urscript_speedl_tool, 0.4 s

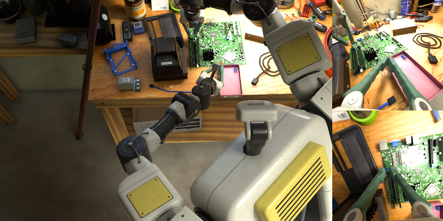R 31 1296 1164, -1 97 24, 100 0 2, 12. L 140 1306 955, 36 42 84, 82 29 -49, 0. Camera 2258, -6 86 50, 100 7 0

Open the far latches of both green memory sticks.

speedl(in_tool([-0.012, 0.001, 0.047, 0.00, 0.00, 0.00]), a=5) # right
rq_move(230) # right
speedl(in_tool([0.000, 0.000, 0.000, 0.00, 0.00, 0.00]), a=5) # left
rq_move(254) # left
